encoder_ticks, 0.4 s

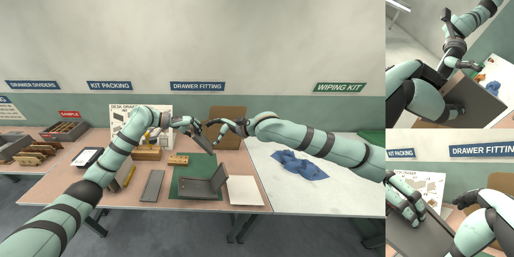R joints 70 62 -58 109 82 -38 88, 526 -51 315, -6 78 -62, 99 12 5, 81, tips 13 -18 99, 18 97 100, 4 98 101. L joints 54 27 -19 91 116 -76 -21, 516 -1 321, 11 -60 -79, -5 79 -61, 9, tips 13 -26 105, 18 -47 105, 4 -48 106. Torso joints 289. Base. Camera 126 2 631, 81 3 -59, 3 -100 0
2848,2756,1386,3292,2980,1620,3051,81,13,-18,99,18,97,100,4,98,101,2663,2357,1835,3085,3368,1181,1813,9,13,-26,105,18,-47,105,4,-48,106,289,0,0,2048

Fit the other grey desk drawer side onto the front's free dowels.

2846,2760,1385,3289,2996,1628,3020,81,13,-16,100,18,93,102,4,95,102,2664,2364,1830,3089,3366,1177,1821,0,14,-39,101,17,-39,102,4,-43,103,289,0,0,2048
